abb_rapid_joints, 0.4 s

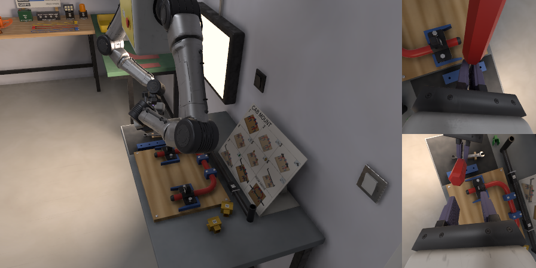R joints -5 51 -109 127 -55 -52 38, -41 -104 240, 29 60 -74, 96 -19 22, 45. L joints -31 28 -48 111 35 -56 99, -2 38 142, -28 -59 -76, -89 45 -2, 7. Torso joints 706. Base. Camera -266 -1189 993, 31 75 -58, 94 -35 6
T_ROB_R: MoveAbsJ [-5.0,51.0,-108.9,127.1,-54.7,-51.5,38.1], vmax, fine, tool0;
T_ROB_R: g_MoveTo 45.4;
T_ROB_L: MoveAbsJ [-31.1,27.5,-47.9,110.9,35.2,-56.2,98.6], vmax, fine, tool0;
T_ROB_L: g_MoveTo 6.7;
Set_torso [705.6];
Set_base [0.0,0.0,0.0];

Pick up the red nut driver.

T_ROB_R: MoveAbsJ [-6.0,46.7,-110.6,123.9,-62.6,-50.6,31.8], vmax, fine, tool0;
T_ROB_L: MoveAbsJ [-31.3,27.1,-47.7,110.9,36.9,-56.2,99.2], vmax, fine, tool0;
T_ROB_L: g_MoveTo 0.3;
Set_base [0.0,-0.1,0.0];
